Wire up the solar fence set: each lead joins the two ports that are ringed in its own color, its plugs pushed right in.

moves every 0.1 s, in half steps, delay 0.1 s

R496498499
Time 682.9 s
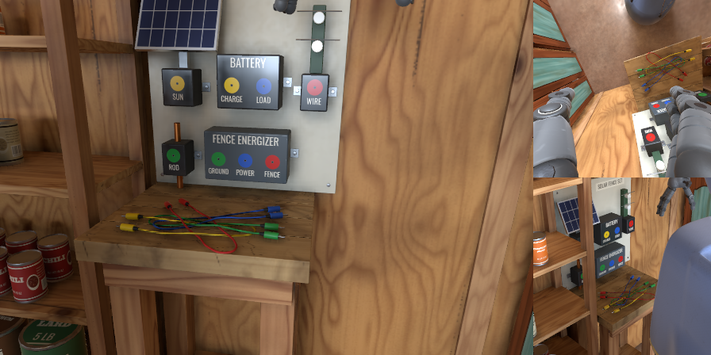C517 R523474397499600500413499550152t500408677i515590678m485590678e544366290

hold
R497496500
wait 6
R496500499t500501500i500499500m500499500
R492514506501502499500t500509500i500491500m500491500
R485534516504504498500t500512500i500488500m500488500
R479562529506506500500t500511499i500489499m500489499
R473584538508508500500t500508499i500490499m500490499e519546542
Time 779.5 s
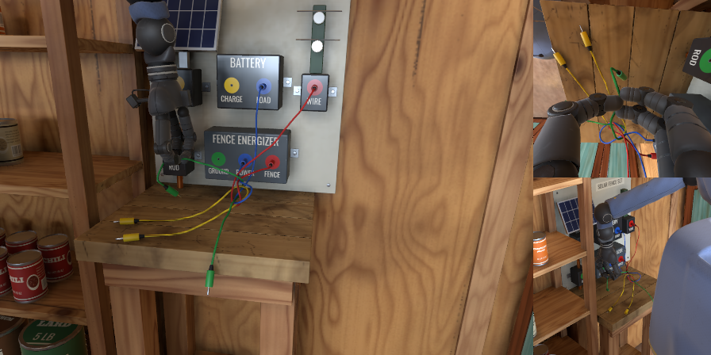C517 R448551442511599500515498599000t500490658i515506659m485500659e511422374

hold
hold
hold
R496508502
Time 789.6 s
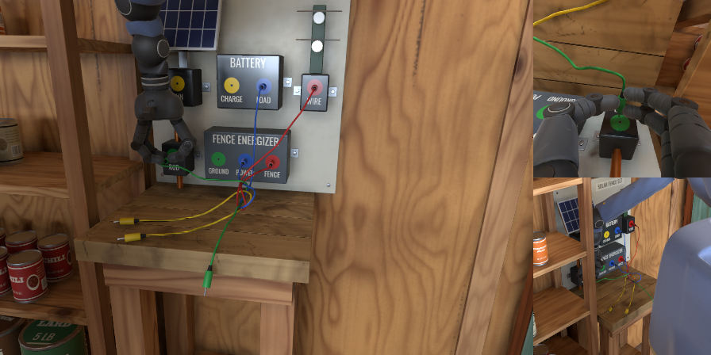C517 R435556464502599516400501508004t500485659i515511660m485512661e494412380

R497496489501506499500
R499494475501514501500
R513500455501530501500
R533508443503546503500e547514481
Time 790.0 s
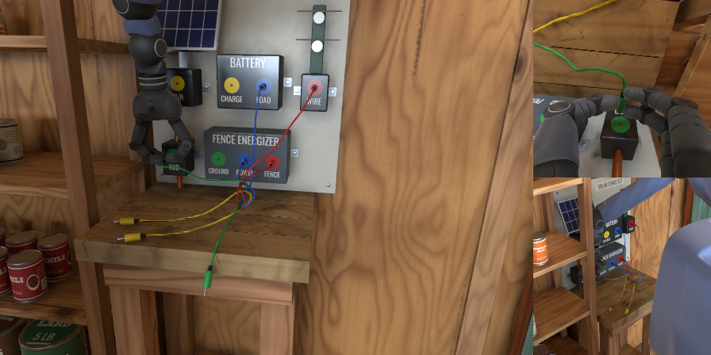C517 R436556460503599516401500516004t500485659i515511660m485512661e498412378

R545520438503558503500t500515491i500489494m500486492e556522478
R552528439503564503500t500517489i500488493m500484491e553534481
R550546445504566501500t500518488i500487492m500483490e543548488
R541560458504564501500t500519487i500486491m500482489e532562497
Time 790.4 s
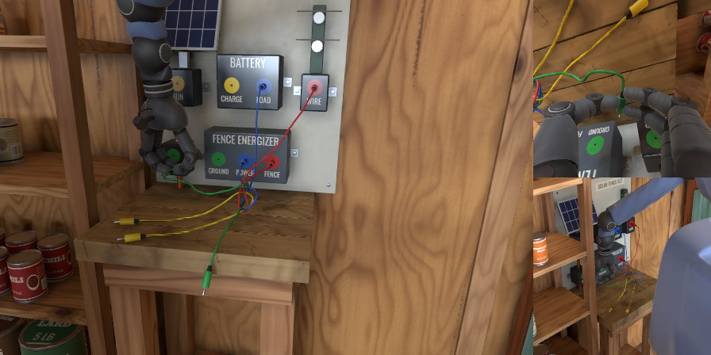C517 R446561448508598516417497556004t500485659i515511660m485512661e509418374

R520572475504560501500i500486492e512570511
R507570490503554500500e492568520
R499548499501536499500
R499522499501516499500
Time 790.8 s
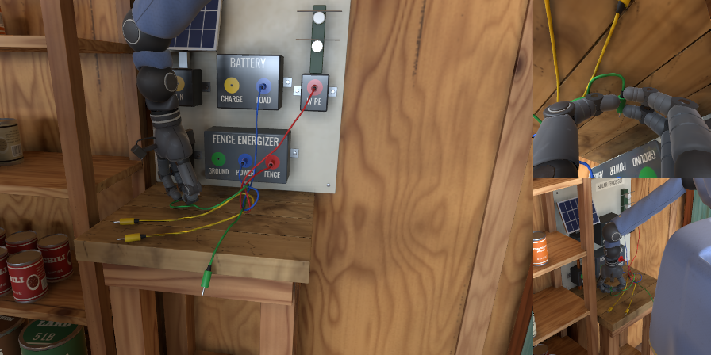C517 R451576443514598514448495585004t500485659i515511659m485512661e510431377

R497506497t500518488i500487493m500483490
R497504497t500515491i500490495m500486492
Rt500514492
Rt500514491
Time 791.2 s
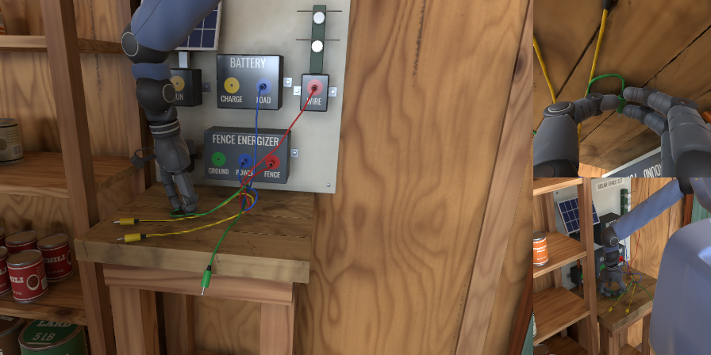C517 R451578443515598514451495587004t500485659i515511660m485512661e510432377

hold
hold
Rt500512492i500492495m500489493
Rt500502497i500501498m500498496
Rt500492499i500511500m500510498
